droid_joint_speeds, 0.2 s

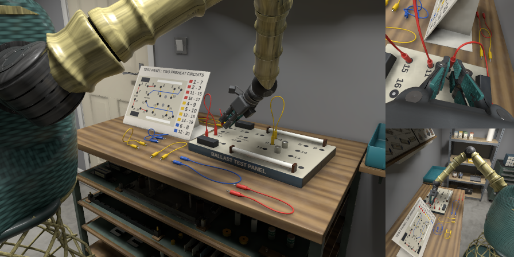R joints 126 26 20 99 20 -38 65, 768 -121 85, -1 69 -72, 100 1 0, 11. Torso joints 638. Base. Camera -119 -817 441, 67 67 -33, 70 -71 -2

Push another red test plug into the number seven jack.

[0.00, 0.00, 0.00, 0.00, 0.00, 0.00, 0.00, 1.00, 0.000, 0.000, 0.000, 0.00]
